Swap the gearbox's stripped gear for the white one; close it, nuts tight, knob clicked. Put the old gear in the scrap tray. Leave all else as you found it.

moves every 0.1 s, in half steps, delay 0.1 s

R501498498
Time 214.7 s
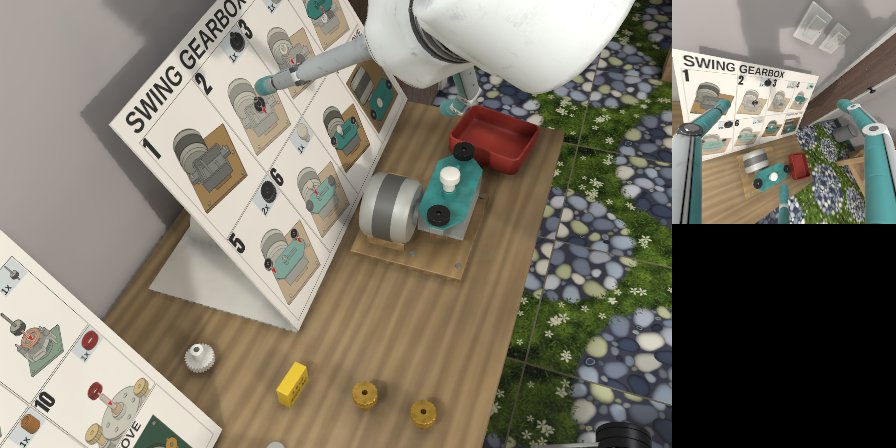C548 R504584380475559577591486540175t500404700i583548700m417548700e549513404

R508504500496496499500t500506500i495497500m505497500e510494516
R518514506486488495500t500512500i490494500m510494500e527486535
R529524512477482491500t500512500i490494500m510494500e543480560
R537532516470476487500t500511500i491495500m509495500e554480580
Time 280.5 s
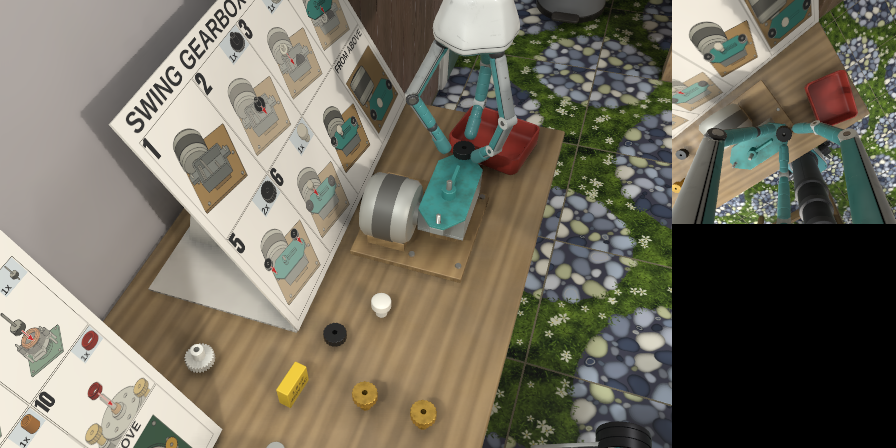C548 R532637404500600500600500495030t500478700i519511699m481511699e588553472

R501498498500648500500
R501498496502648500500e503484497
R501498498502648500500
R501496498502650500500e505482497
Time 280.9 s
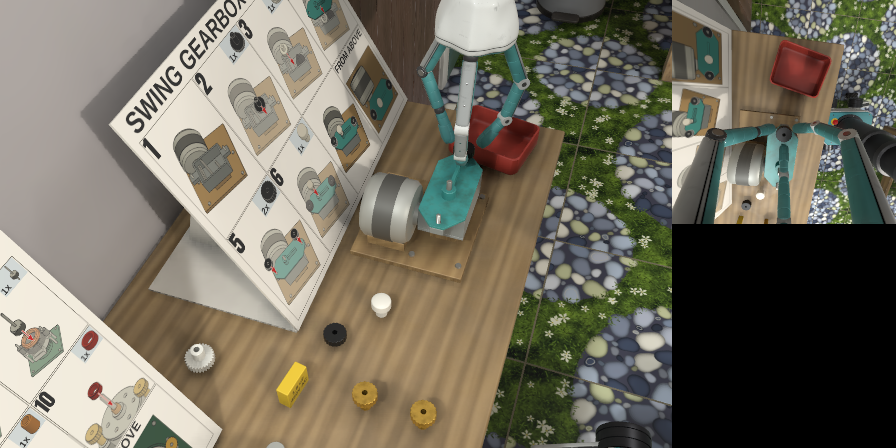C548 R532637404500600500563500422030t500478700i519511699m481511699e588551471

R501498498500646502500
R501502498500632502500
R501508498500610500500
R501508498500574500500
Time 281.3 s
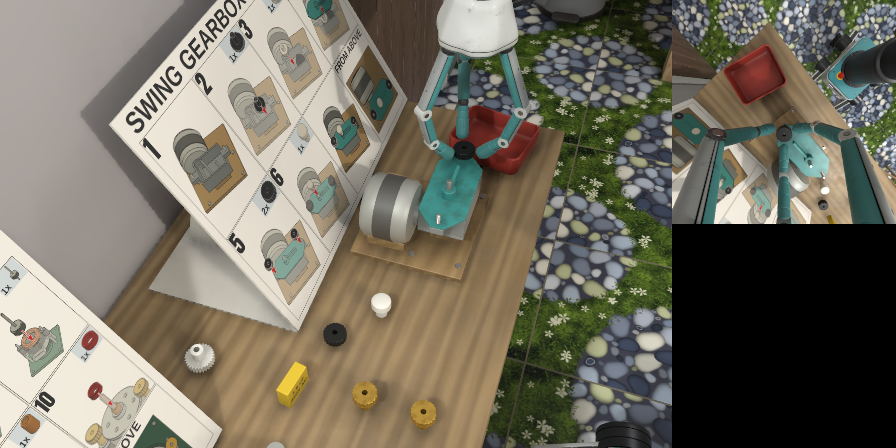C548 R532637404500600500489500401030t500478700i519511699m481511699e588548470

R501504498500540500500
hold
hold
hold
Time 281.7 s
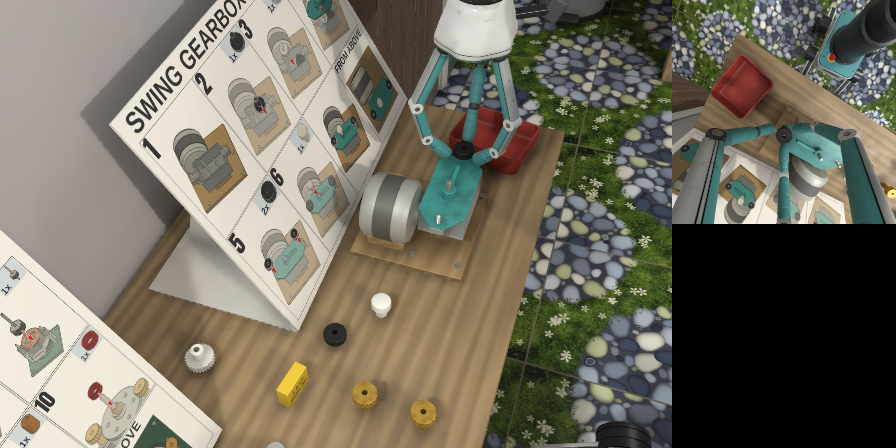C548 R532638404500600500465500406030t500478700i519511699m481511699e588548470

hold
R501498498500498500500t500505500i496498500m504498500
R501498496500496500500
R499498496500494500500t500505500m504498500
R499498496500494500500t500501500i496498500m504497500
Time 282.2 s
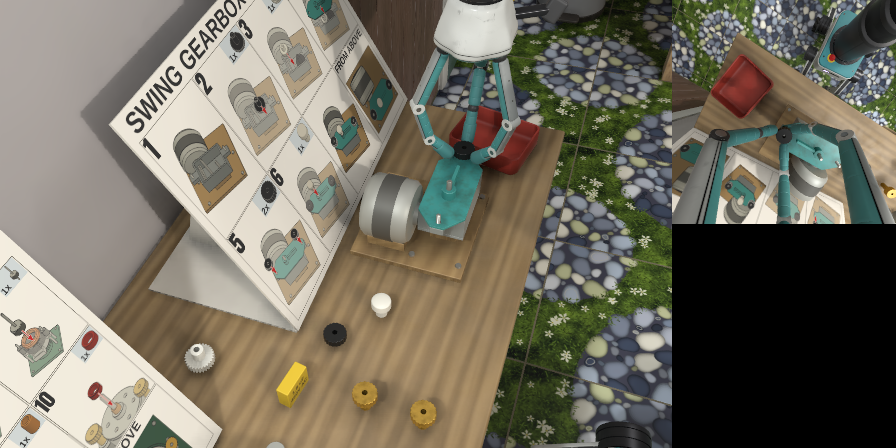C548 R532638404500600500466500406023t500482700i516509699m485509700e588548470

R501498498500490500500m505497500
R501498498500484500500t500502499i499500500m501499499e507500503
R501498498500464500500t500509497i492495497m509496496
R501498498500440500500t500516495i484490493m517491493
